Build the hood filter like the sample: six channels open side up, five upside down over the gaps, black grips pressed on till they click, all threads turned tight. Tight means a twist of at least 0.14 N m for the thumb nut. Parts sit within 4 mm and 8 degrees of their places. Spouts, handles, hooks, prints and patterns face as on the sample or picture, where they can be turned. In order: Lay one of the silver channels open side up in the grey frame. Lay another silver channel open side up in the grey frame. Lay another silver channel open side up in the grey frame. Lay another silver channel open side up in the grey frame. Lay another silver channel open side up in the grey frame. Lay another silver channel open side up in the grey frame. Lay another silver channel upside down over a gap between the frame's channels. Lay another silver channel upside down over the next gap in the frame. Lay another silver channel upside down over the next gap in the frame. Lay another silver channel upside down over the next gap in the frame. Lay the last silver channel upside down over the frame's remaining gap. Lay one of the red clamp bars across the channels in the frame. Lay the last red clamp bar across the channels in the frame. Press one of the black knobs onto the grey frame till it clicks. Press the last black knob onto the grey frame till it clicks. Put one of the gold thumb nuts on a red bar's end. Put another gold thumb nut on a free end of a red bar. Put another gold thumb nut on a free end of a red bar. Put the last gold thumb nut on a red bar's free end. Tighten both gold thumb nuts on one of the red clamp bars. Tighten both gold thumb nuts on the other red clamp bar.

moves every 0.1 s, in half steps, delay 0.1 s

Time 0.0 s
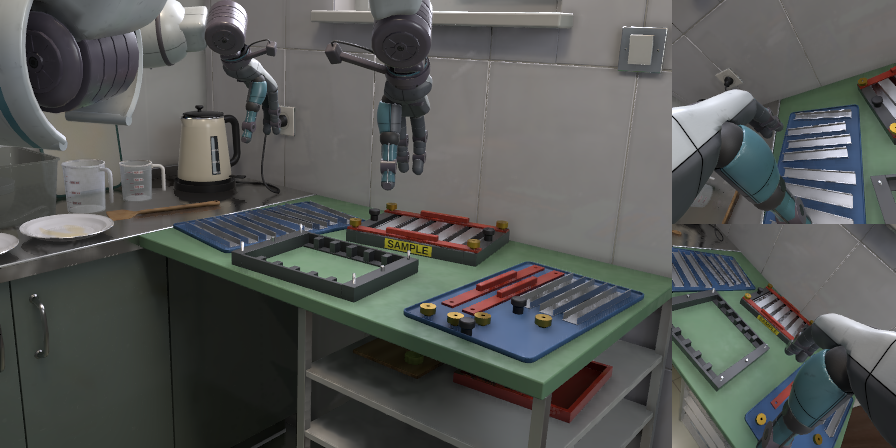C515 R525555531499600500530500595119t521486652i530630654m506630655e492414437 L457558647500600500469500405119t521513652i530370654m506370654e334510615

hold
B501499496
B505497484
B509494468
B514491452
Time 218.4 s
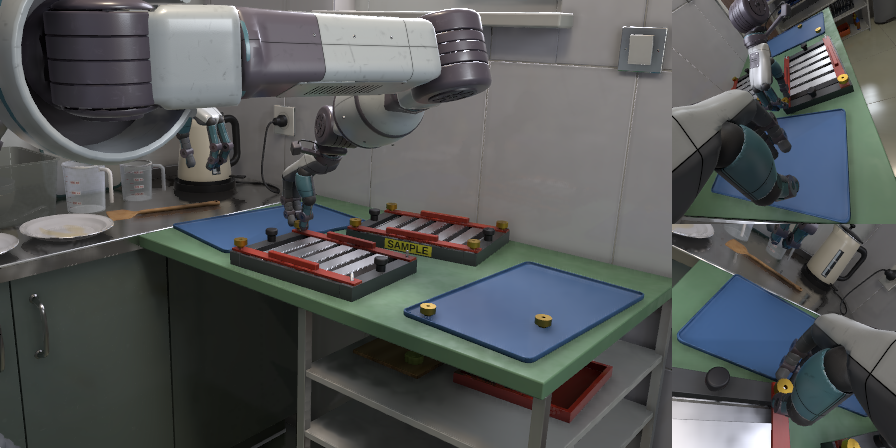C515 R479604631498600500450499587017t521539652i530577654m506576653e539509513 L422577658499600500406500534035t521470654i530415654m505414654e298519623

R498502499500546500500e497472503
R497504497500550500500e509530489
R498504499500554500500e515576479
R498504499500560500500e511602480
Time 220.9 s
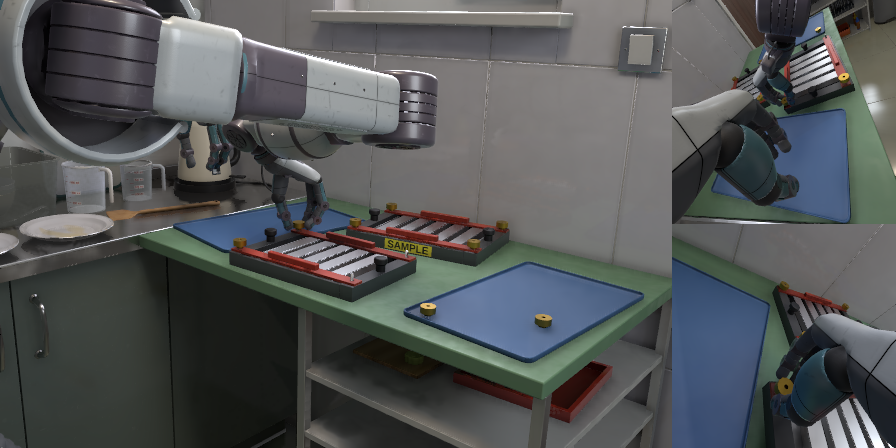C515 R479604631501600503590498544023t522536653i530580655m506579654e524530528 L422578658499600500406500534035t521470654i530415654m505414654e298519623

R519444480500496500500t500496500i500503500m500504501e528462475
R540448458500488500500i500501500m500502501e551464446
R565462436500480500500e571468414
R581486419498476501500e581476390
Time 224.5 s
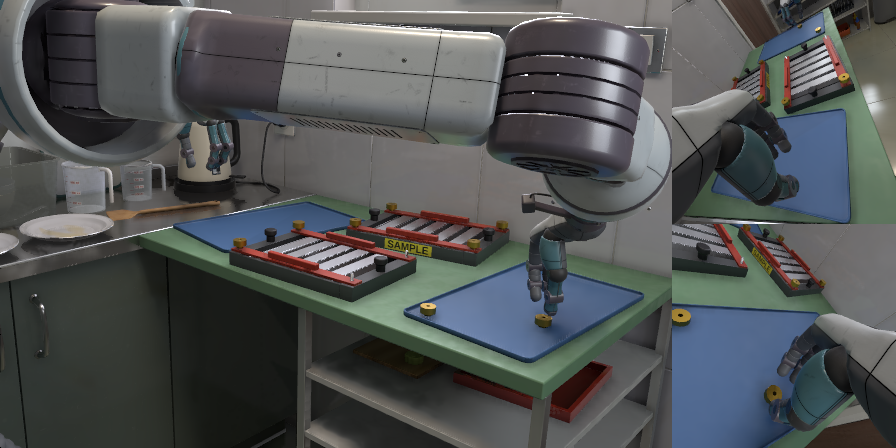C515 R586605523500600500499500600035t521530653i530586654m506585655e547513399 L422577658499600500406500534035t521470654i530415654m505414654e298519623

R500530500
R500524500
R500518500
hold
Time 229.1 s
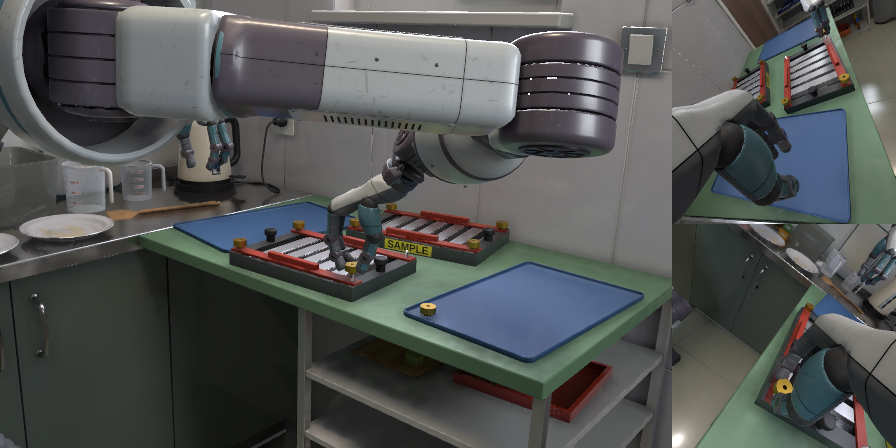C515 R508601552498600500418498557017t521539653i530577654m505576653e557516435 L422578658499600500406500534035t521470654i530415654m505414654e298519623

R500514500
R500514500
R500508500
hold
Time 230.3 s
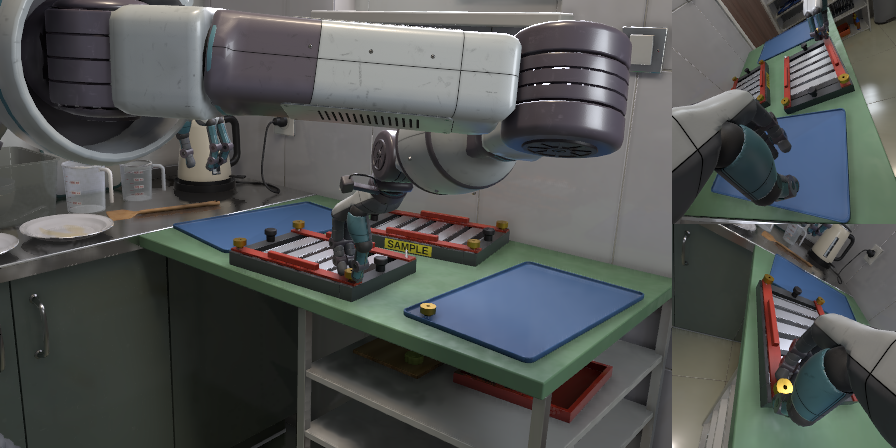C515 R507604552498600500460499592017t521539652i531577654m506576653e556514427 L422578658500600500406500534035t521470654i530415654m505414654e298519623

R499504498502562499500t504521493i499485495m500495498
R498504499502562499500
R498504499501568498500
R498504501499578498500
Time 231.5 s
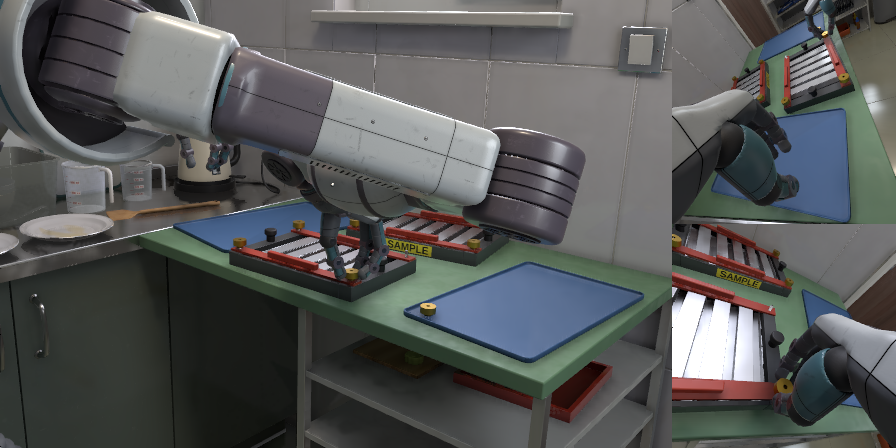C515 R507603552501600503590498544017t521540652i531577654m506576653e553542447 L422578658499600500406500534035t521470654i530415654m505414654e298519623

hold
Rt503518495i499486496
R500504500t501508498i499493498m500498500
Rt499500500i500500499m500501500
Ri500501500
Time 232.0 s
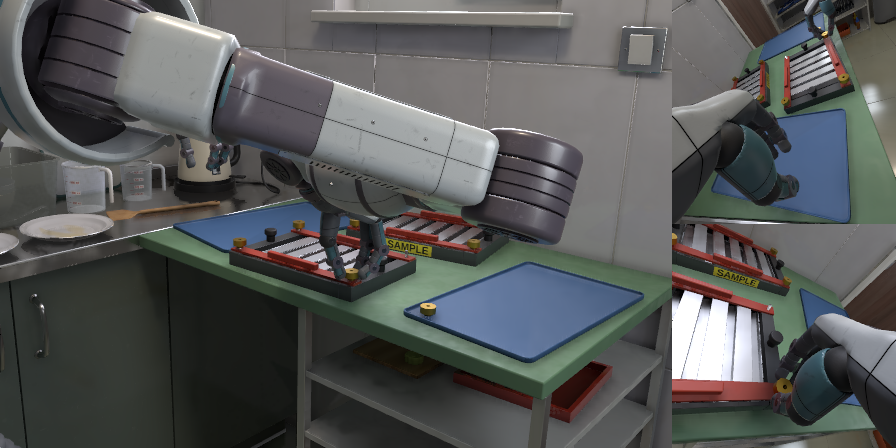C515 R507603552501600502590498543019t522538653i531578654m505576654e553542449 L422577658499600500406500534035t521470654i530415654m505414654e298519623

Rt500499500m500501500
R499500498i500501500m500501500
R499482498t500498500i500501500m500502500
R502462499500498500500t500494500i500505500m500507500e508476498
R507446496500492500500t500494500i499506500m500507501e510462485
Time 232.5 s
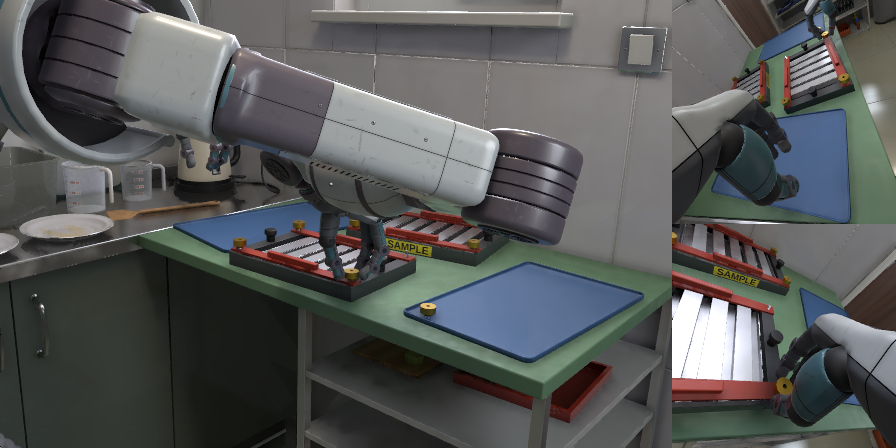C515 R507603552501600501590498543022t522537653i531581655m505578653e553542449 L422578658499600500406500534035t521470654i530415654m505414654e298519623

R516446489500484500500i499505500e510456462
R528464482500474500500i499502500e506460432
R535486478501466502500t500499500e501464408
R541498476499462502500e497466399
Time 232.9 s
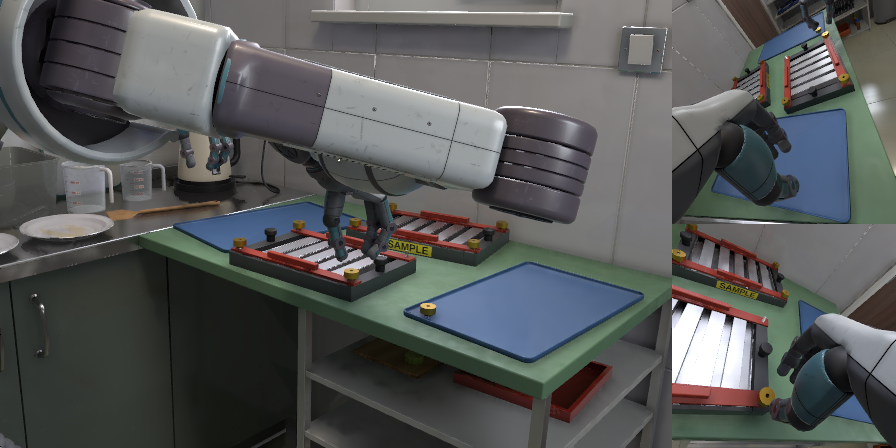C515 R510593550501600501585498552034t521531653i530586655m505585654e555534442 L422578658500600500406500534035t521470654i530415654m505414654e298519623

R543500476501460502500m500501500e490466399
R541500476500460500500
R539502475500460500500
R541500476501460502500
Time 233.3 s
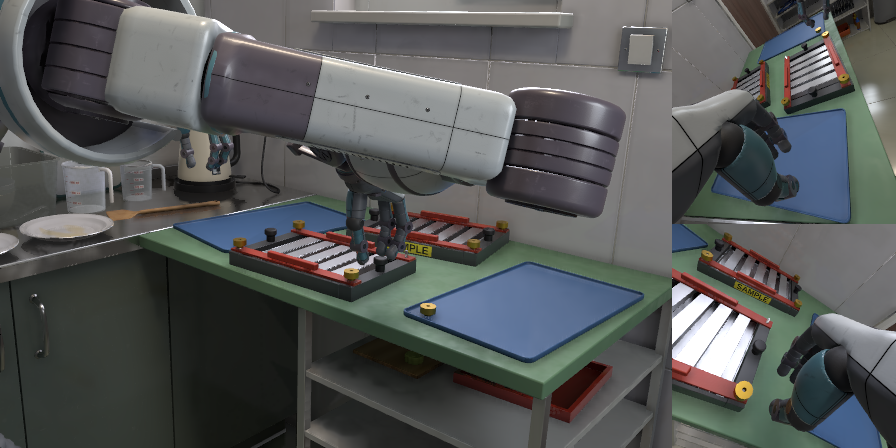C515 R518593545501600501568499573035t521531653i530586655m505586654e554528423 L422578658499600500406500534035t521470654i530415654m505414654e298519623

R542500474501460502500
R542500474501460502500
R541500474501460502500
R541500476501460502500
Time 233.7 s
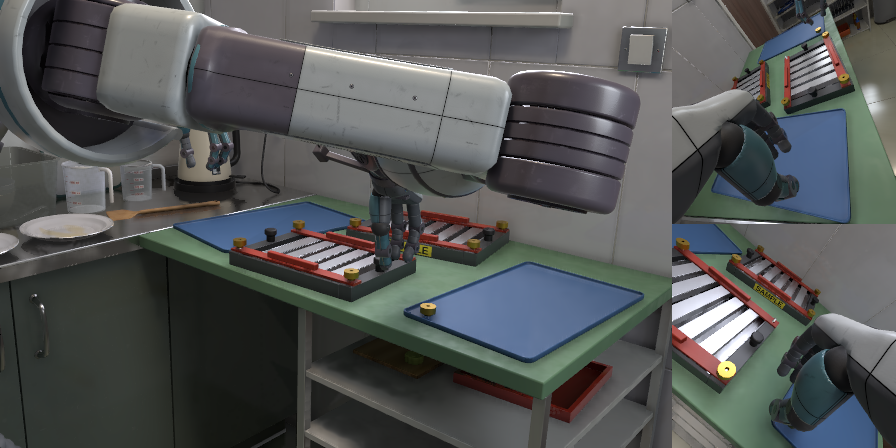C515 R526593540500600500545500589035t521531653i530586655m505586654e550523407 L422577658500600500406500534035t521470654i530415654m505414654e298519623

R539502477501460502500e483474455
R541504476500460500500
R542510478500462500500
R536528480500468500500
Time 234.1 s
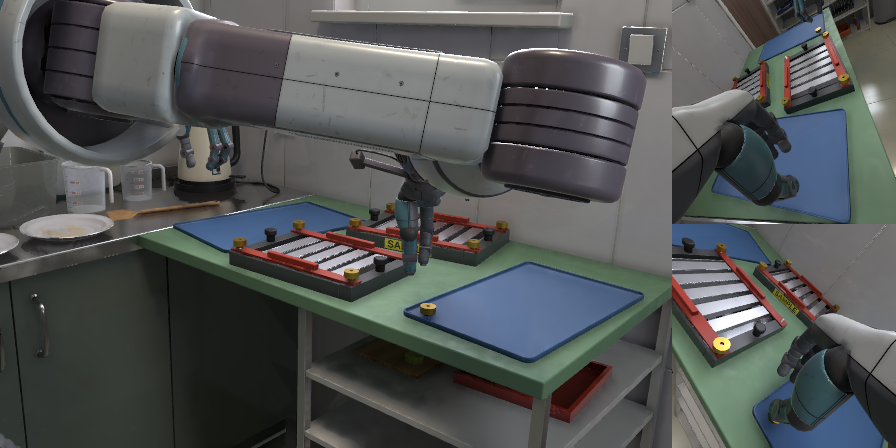C515 R534593536500600500519500598035t521531653i530586655m505586654e546518398 L422577658500600500406500534035t521470654i530415654m505414654e298519623

R529544484501474502500
R516548489501484502500
R508538498500492500500
R500522500
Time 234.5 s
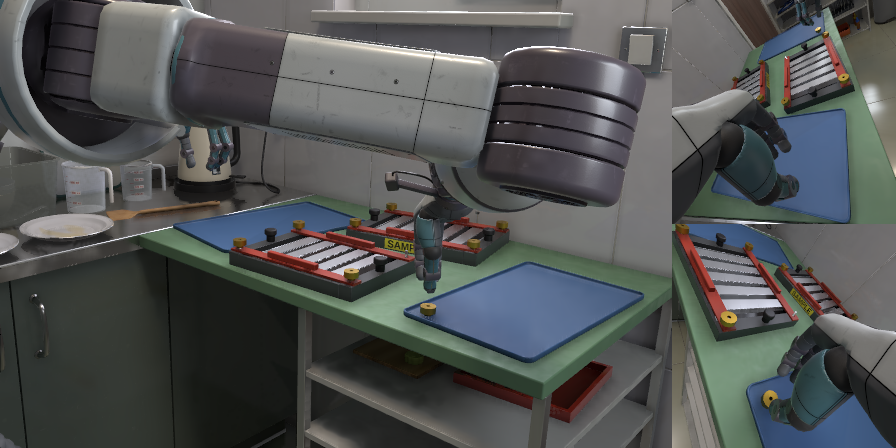C515 R539600532499600500500500600035t521531653i530586655m505586654e545518395 L422578658499600500406500534035t521470654i530415654m505414654e298519623

hold
hold
hold
R502516499
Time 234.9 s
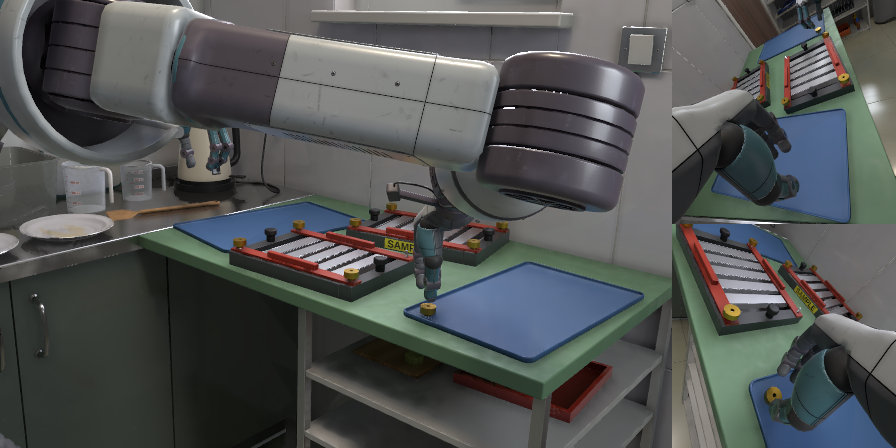C515 R539603532500600500499500600035t521531653i530586655m505586654e545519396 L422577658499600500406500534035t521470654i530415654m505414654e298519623

R501530502
R501538502
R501532502500502500500
R501524502
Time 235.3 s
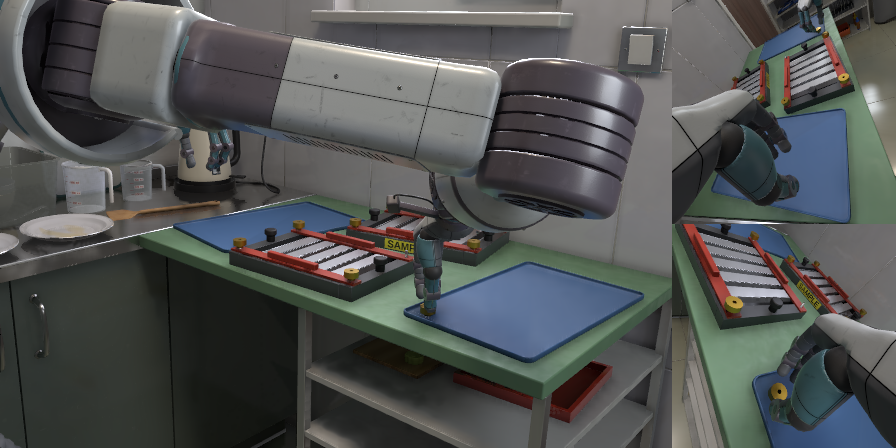C515 R540609533500600500499500600035t521531653i530586655m505586654e546521397 L422578658499600500406500534035t521470654i530415654m505414654e298519623

R498516501
hold
R500504500
hold
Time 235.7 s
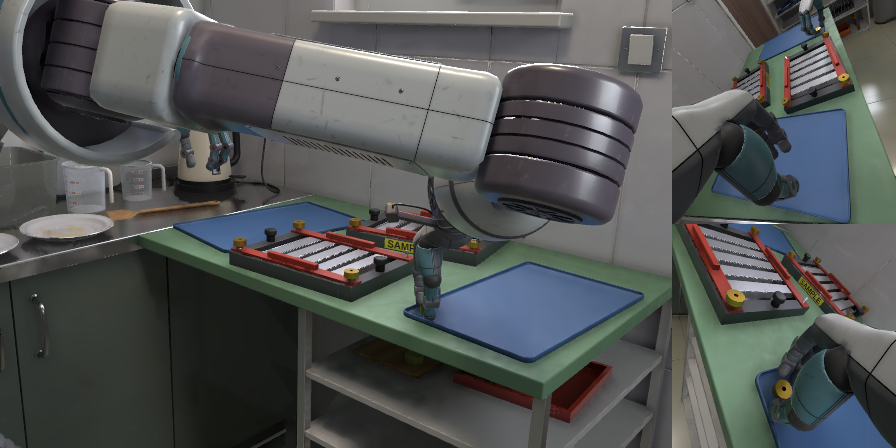C515 R540611533500600500500500600034t521531653i530585654m505586654e546522398 L422577658499600500406500534035t521470654i530415654m505414654e298519623

Rt500499501
R500500500
Rt500502500i500497500m500497500
Rt500505500i500496500m500493500
Ri500495500m500495500
Rt500504500i500495500m500495500
Rt500504500i500495500m500495500
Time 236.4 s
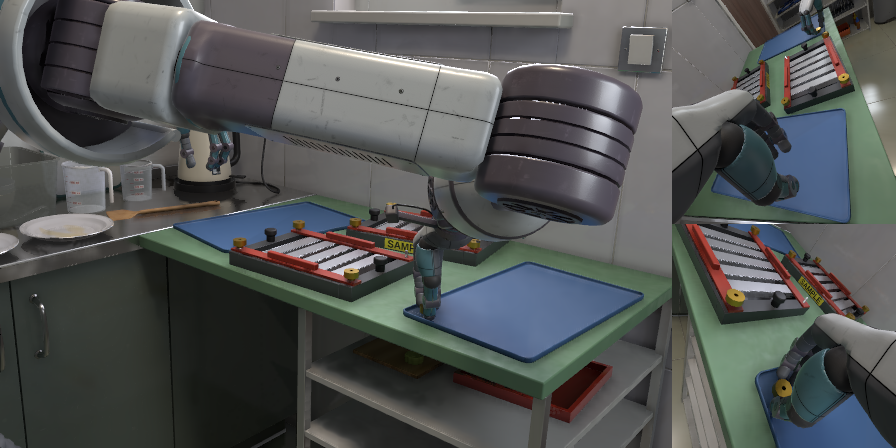C515 R540611533500600500500500600026t521535653i530581655m505580654e546522398 L422578658499600500406500534035t521470654i530415654m505414654e298519623

Rt500504500i500495500
Rt500502499i500498499m500500499
Rt501508498i500495498m500500499
Rt502512497i500493498m501499499
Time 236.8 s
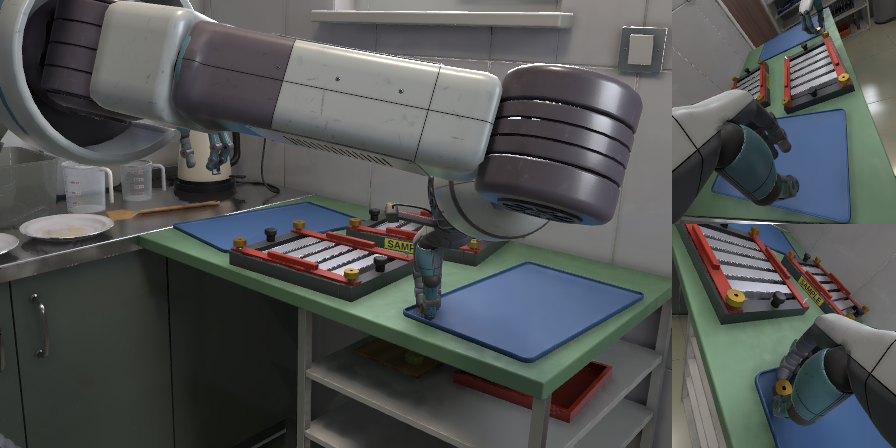C515 R540611533500600500500500600021t521536653i530578654m505577654e546522398 L422578658499600500406500534035t521470654i530415654m505414654e298519623

Rt502512497i500492498m501497499
R500490500t502512496i500491497
R500472500t502513496i499489497m500497499e499486498
R500448506500496500500e501478498
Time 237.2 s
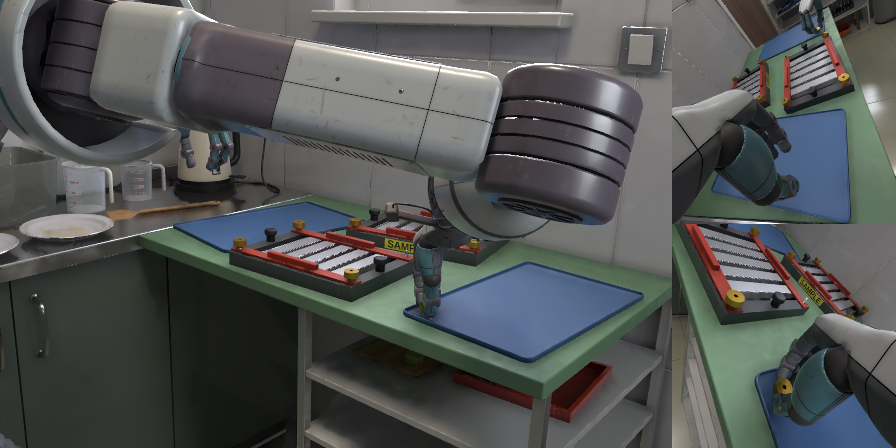C515 R540610533500600500500500600019t521539652i530578654m506576654e546522398 L422578658499600500406500534035t521470654i530415654m505414654e298519623

R498426515500492500500t502514497i499488497m500496499e504478505
R497420534500484500500t502516496i500487496m500495499e512480520
R497426555500474500500t503519494i500485495m500495498
R495450572498464501500t503521493i500485495m500495498
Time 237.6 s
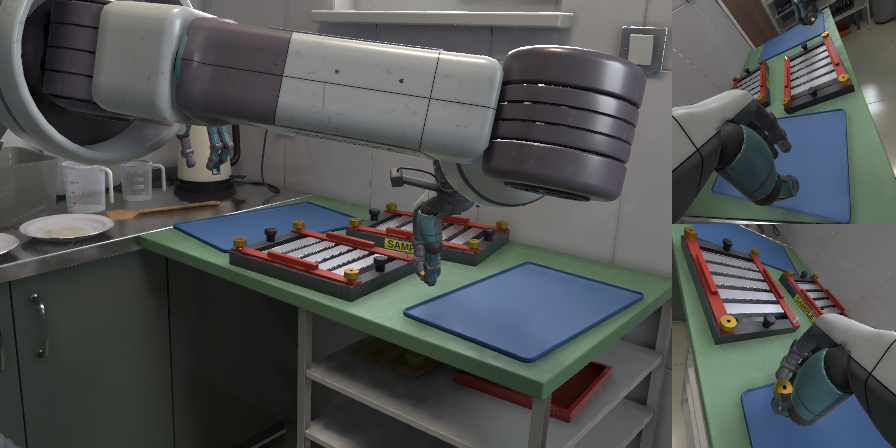C515 R539596537500600501492499600018t521539653i530578655m506575654e547518399 L422577657499600500406500534035t521470654i530415654m505414654e298519623

R495476578500462500500t503519494i499486495
R495494578500462500500m500496498
R496500576500462500500t503517495i499487496
R494498576501462502500
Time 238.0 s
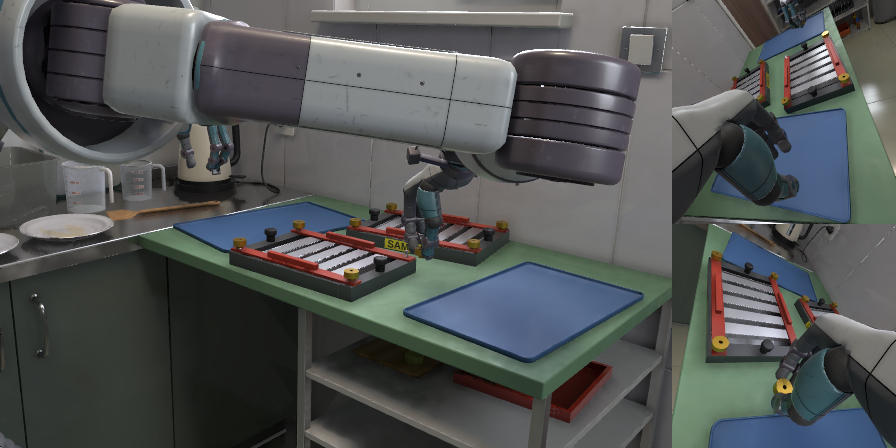C515 R538592552500600500466500594017t521539653i530578654m506575653e553518415 L422578658499600500406499534035t521470654i530415654m505414654e298519623

R494500574501462502500e518510595
R494502576500462500500
R497498578499462498500
R494500576499462498500
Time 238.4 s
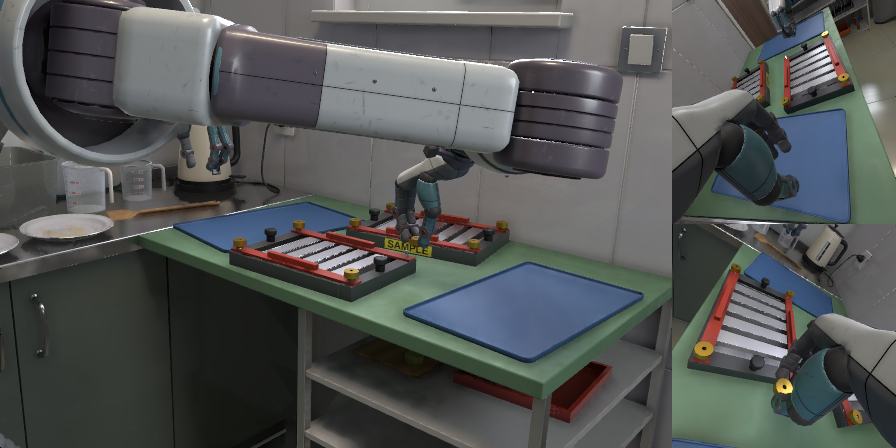C515 R537592568499600500442500582017t521539653i530578655m505575653e556521434 L422578658499600500406499534035t521470654i530415654m505414654e298519623

R494500574500462500500
R495508572500464500500
R496518568502468499500e492516596
R497528549501476498500
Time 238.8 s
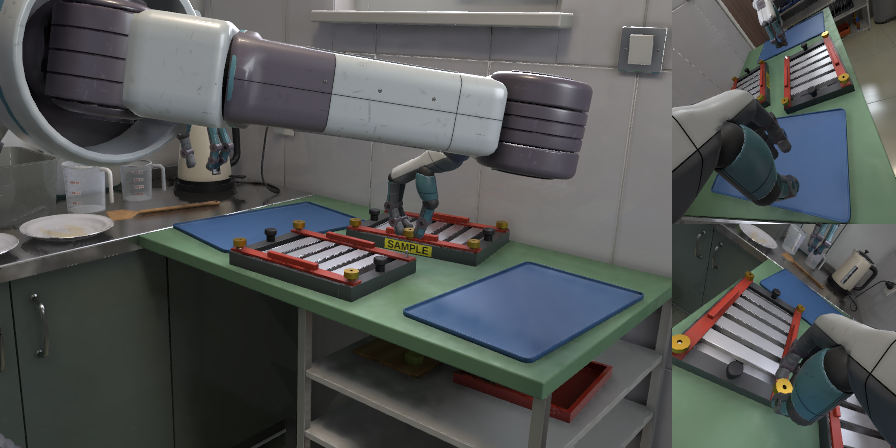C515 R536593583499600500423499564017t521539653i530578655m505575653e556525455 L422577658499600500406499534035t521470654i530415654m505414654e298519623

R499532525499486498500
R500526506
Rt502514496i500488496m501497499
Rt502511497i500490497m501498499
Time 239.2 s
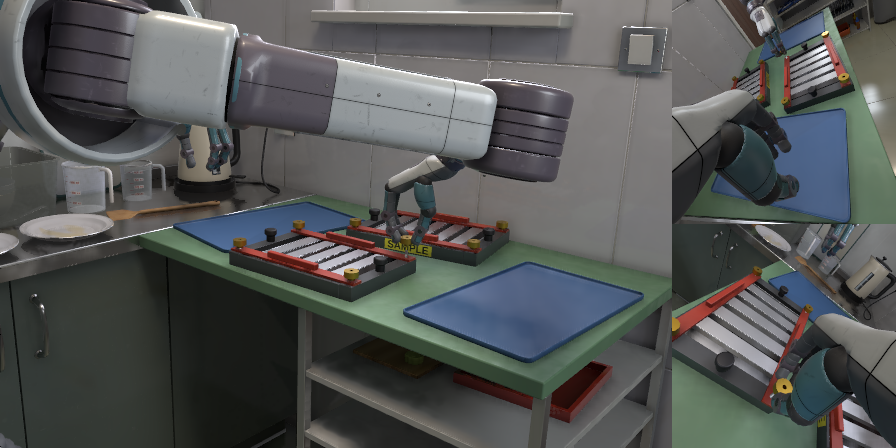C515 R535598588500600500418500557017t521539653i530578655m505575653e555528466 L422578658499600500406500534035t521470654i530415654m505414654e298519623

hold
R500500500i499490497
Rt502512497m500497499
R500506500t502513497
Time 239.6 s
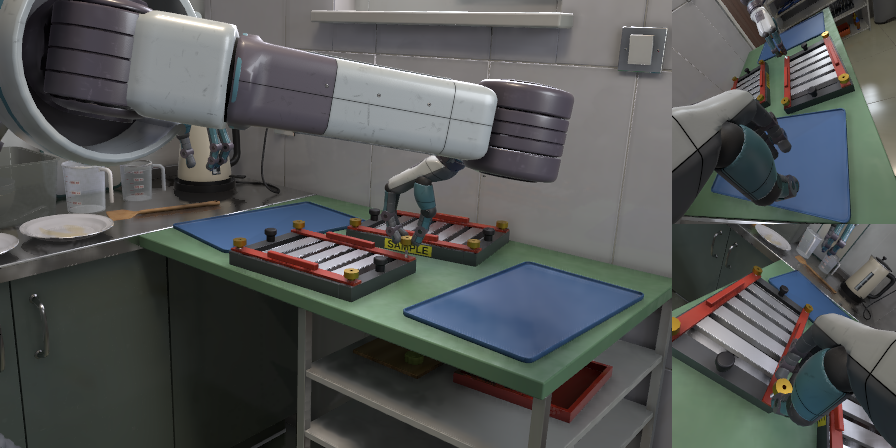C515 R535598588500600500418500557018t521538653i530578655m506576653e555528466 L422578658499600500406500534035t521470654i530415654m505414654e298519623

R500512500501500502500i499489497
R500514500
R500512500
R500512500
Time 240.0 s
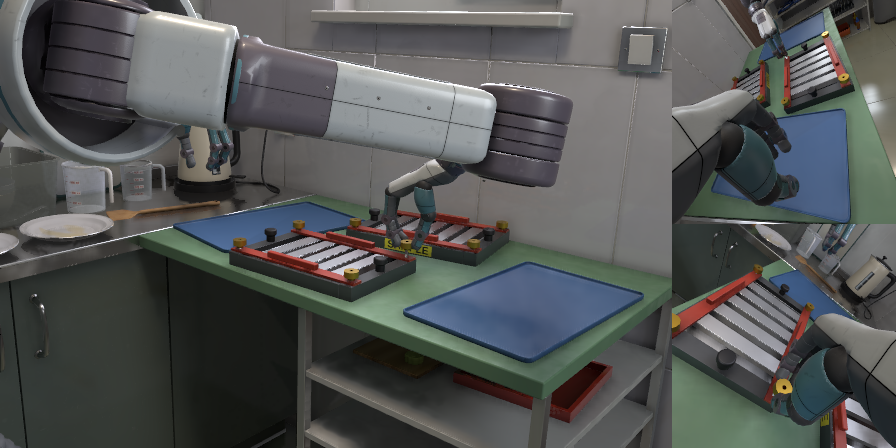C515 R536600588499600500418499557018t521538653i530578655m506576653e555530466 L422578658499600500406500534035t521470654i530415654m505414654e298519623

R499514498t502512497i500490497m500498499
R500514500
R500514500t502515496i500488496m500497499
Rt503516495m500496499
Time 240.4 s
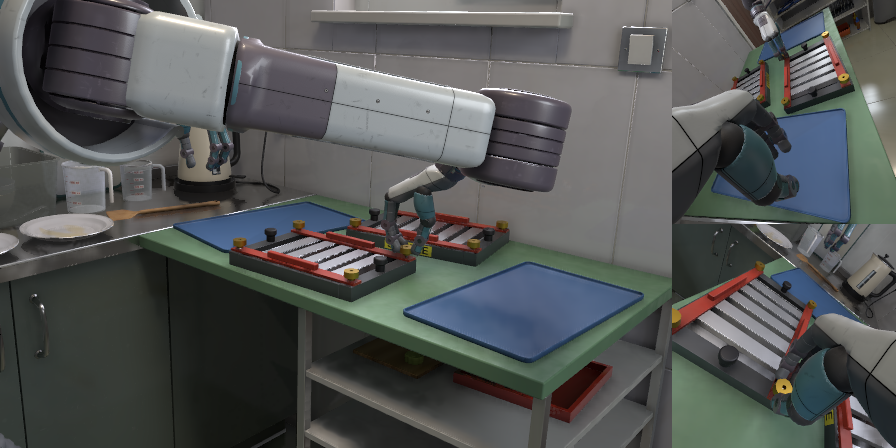C515 R535603587499600500418499557018t521538653i530578655m506576653e554531466 L422578658499600500406500534035t521470654i530415654m505414654e298519623

hold
hold
R502504499500536500500e507486467
R502504499500572500500e513464442
R501502496500582500500e514450438
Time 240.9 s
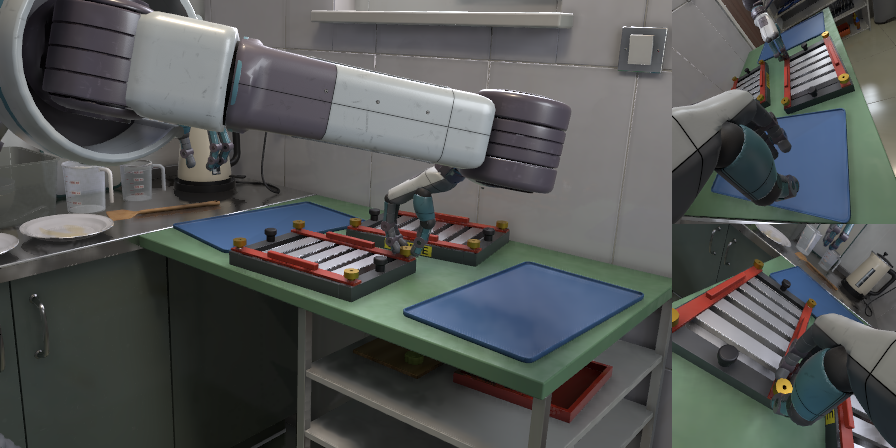C515 R536604588499600500427499569017t522539653i530578654m506575653e555529461 L422578658499600500406500534035t521470654i530415654m505414654e298519623

R499502496502572499500t503517496i499487496
R498504499502566499500t503517495
R498504501502564499500e504484470
R498504499502562499500t503516495e499516473
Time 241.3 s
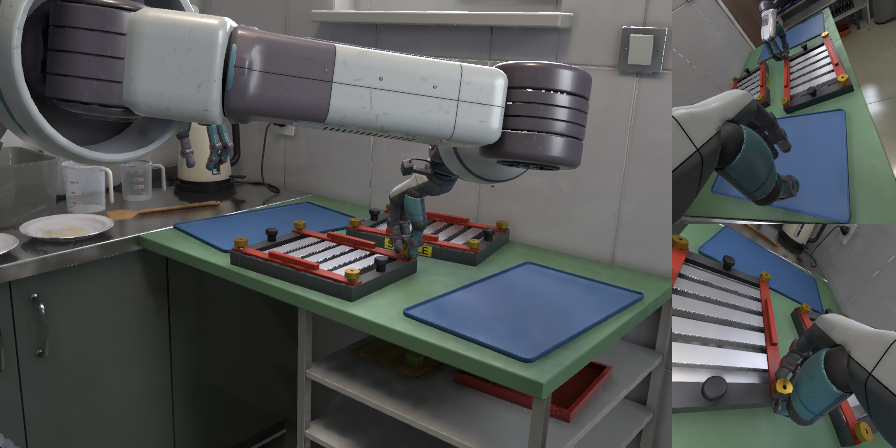C515 R536604587500600500464500593018t521539653i530577654m506575654e557522454 L422577657500600500406500534035t521470654i530415654m505414654e298519623

R496504499502560499500e495548474
R496504499500564500500e489572482
R496504501500574500500e483596490
R498504501500582500500e479596506
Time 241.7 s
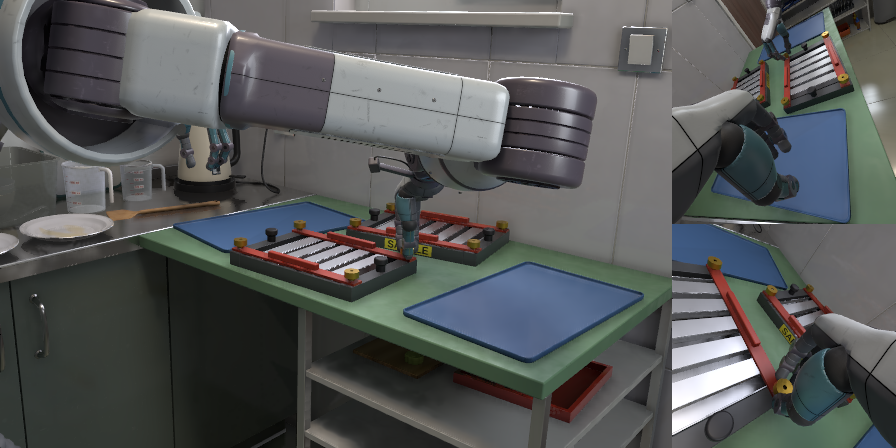C515 R535604587499600500506500600017t521539653i530577654m506575654e556529450 L422578658499600500406500534035t521470654i530415654m505414654e298519623

R498504501501590498500
R499504502501598498500
R499504502499602498500e480544576
R497504503499596498500
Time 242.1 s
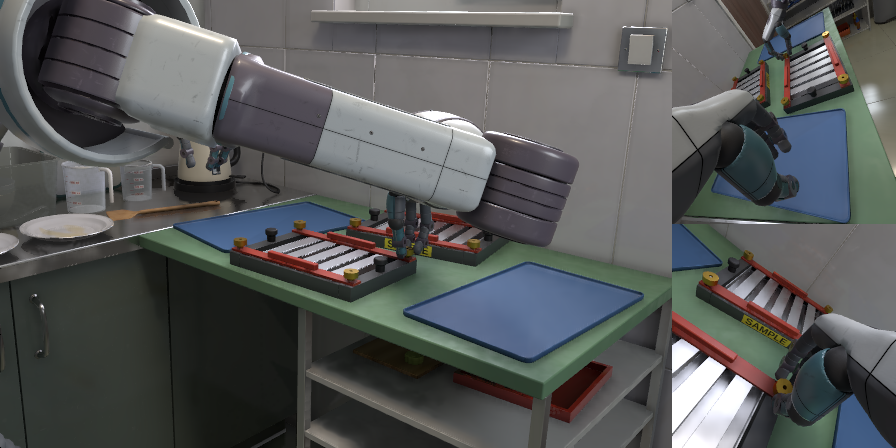C515 R535604587499600502562499578018t521538653i530577654m506575654e552545454 L422577658499600500406500534035t521470654i530415654m505414654e298519623

R497502503497562497500
R498502501497526497500
hold
hold
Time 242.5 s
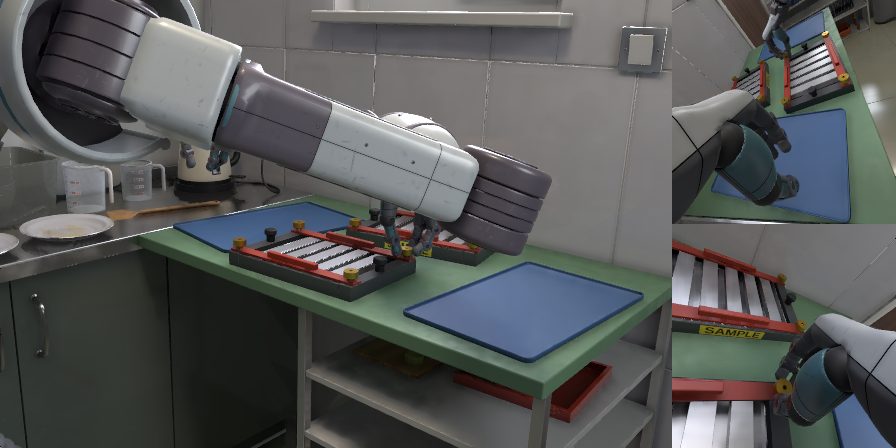C515 R535604588500600501590499543018t521538653i530577654m506575654e549550465 L422578658499600500406500534035t521470654i530415654m505414654e298519623

hold
Rt504517495m500496498 L502500499500498500500
L515500494500492500500
L533500485500484500500
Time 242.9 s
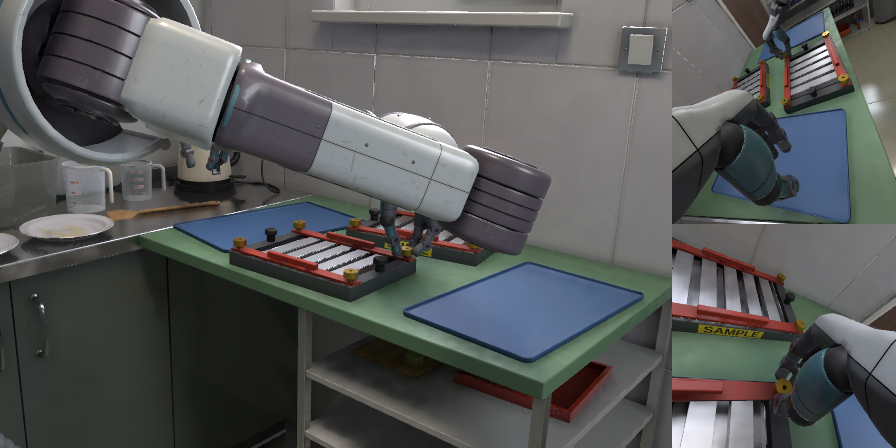C515 R535604588501600501590499543018t521538653i530577654m506575654e549550466 L422577658499600500406500534035t521470654i530415654m505414654e298519623

L555500474500474500500
L570500468500466500500
L577500464500462500500
L577500464500460500500e532508518
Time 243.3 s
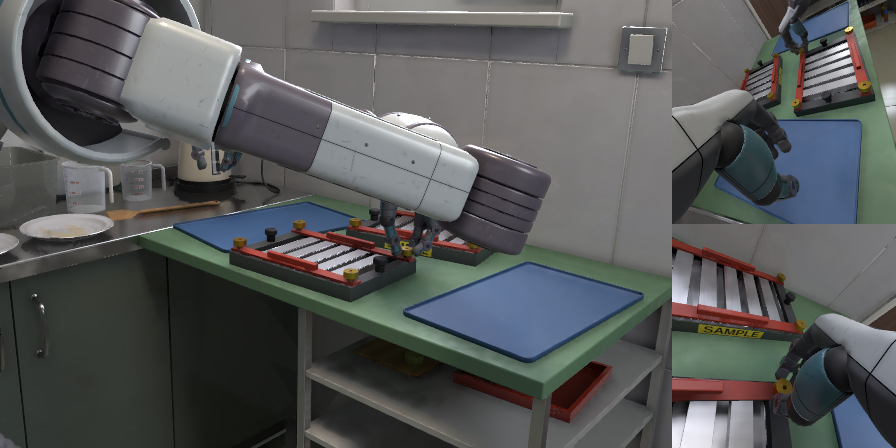C515 R535604588501600501590499543017t522538653i530577654m505575653e549550466 L432577653499600499402499518035t521470654i530415654m505414654e301521625

L577500464502460499500
L579498463501460498500
L579500463501462498500
L577504464502462499500
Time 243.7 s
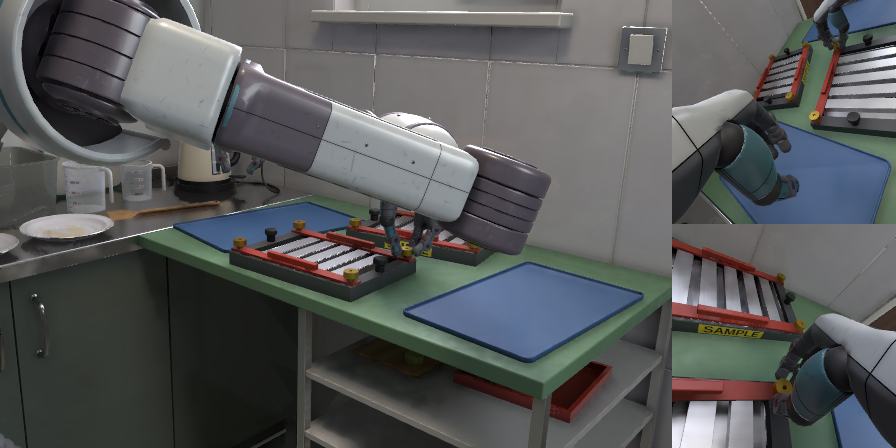C515 R535604588501600501590499543017t522538653i530577654m505575653e549550466 L447577646499600499400499490035t521470654i530415654m505414654e310523629

L577518464502460499500
L579536463500460500500
L579552463500460500500e585546520
L577560464502462499500e592548516
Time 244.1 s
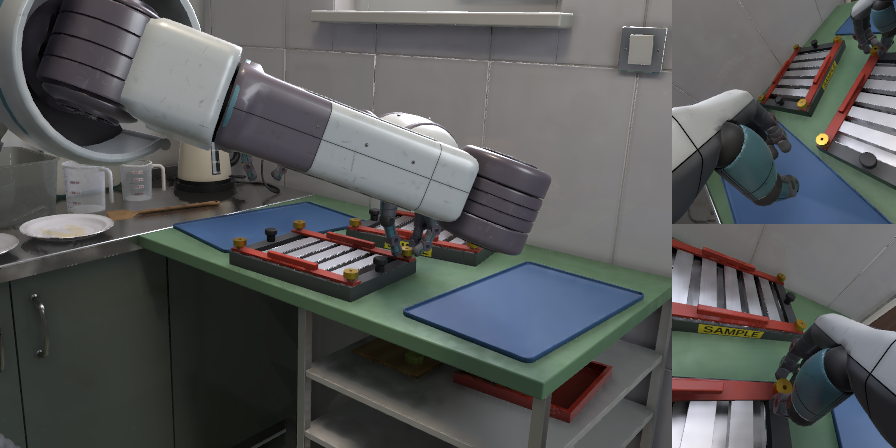C515 R535604588501600501590499543017t522538653i530577654m505575653e549550466 L463581639499600499407499464035t521470654i530415654m505414654e324530634

L573564465502462499500
L566564469502466499500
L546556479502478499500
L522542490502490501500
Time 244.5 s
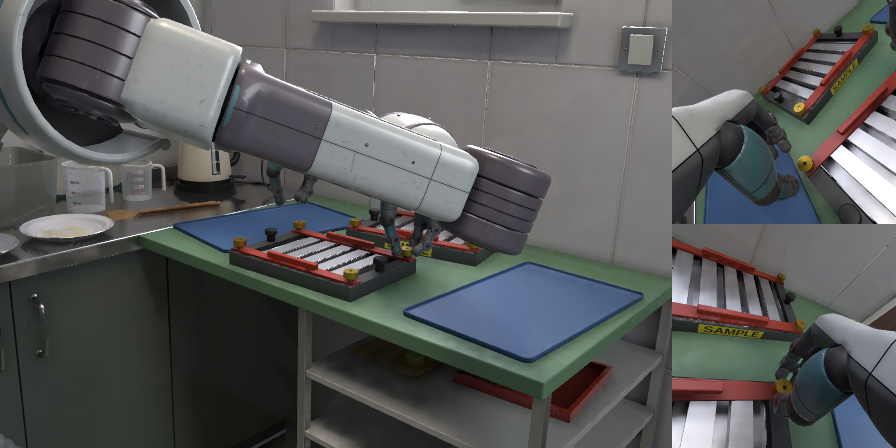C515 R535604588501600501590499543017t522538653i530577654m505575653e549550466 L477593632500600499419499441035t521470654i530415654m505414654e342540636

L506522498
L500510500500498500500
hold
hold
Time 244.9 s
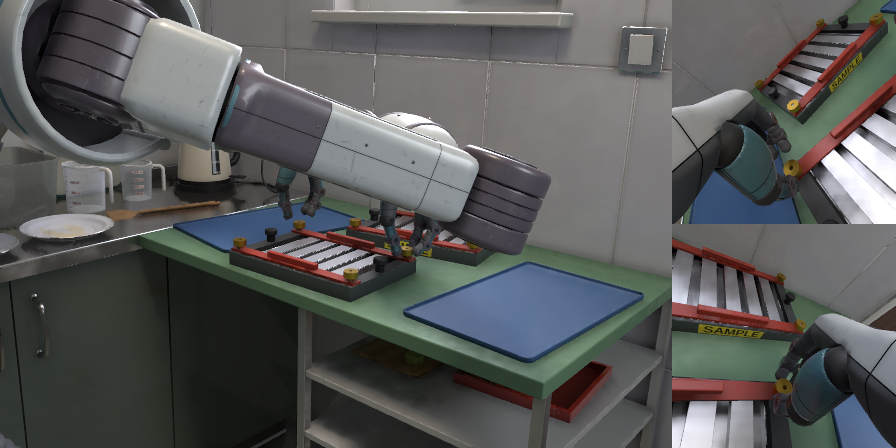C515 R535604588501600501590499543017t522538653i530577654m505575653e549550466 L480598631499600500422499437035t521470654i530415654m505414654e346544636

hold
R500504500t502509498i499493498m500498499 L502504499
Rt500501500i500499500m500499500 L502510499
Rt500499500i500501500m500501500 L502518499
L501522502
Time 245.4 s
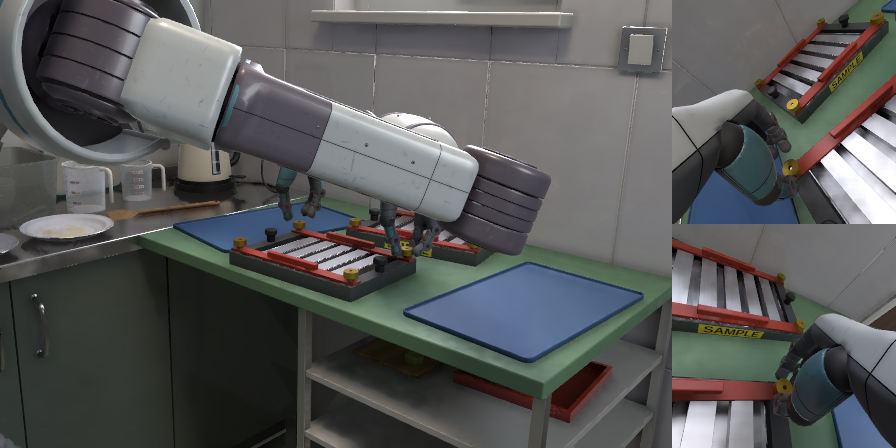C515 R535604588501600501590499543018t522538653i530578655m505575653e549550466 L480599631499600500422499437035t521470654i530415654m505414654e346545636

Rt500499500i500501500m500502500 L500522500
R500500500i500501500 L500516500500494500500
R500496500501500502500t500495500i500505500m500506500 L500508500502464499500e525514499
R501492498499492502500t500493500i500507500m500508501 L502502499502432499500e555526497
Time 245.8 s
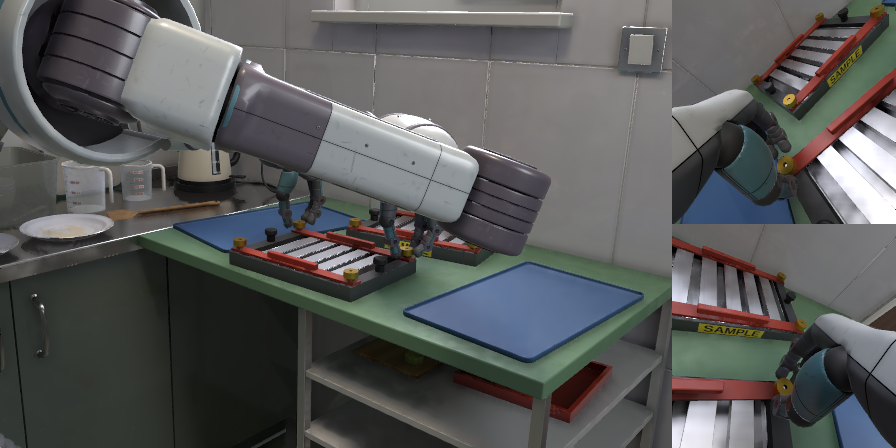C515 R535604588501600501590499543022t521536653i530580655m505577653e549550466 L480603631499600500425499434035t521470654i530415654m505414654e347548635

R501494498499456502500t500495500e513474459 L503500497500412500500
R504498499500416500500i500503500 L503500497501408502500
R505500496500398500500m501502500e521458417 L502500499502412501500
R503498497502400501500 L501500498503418503500
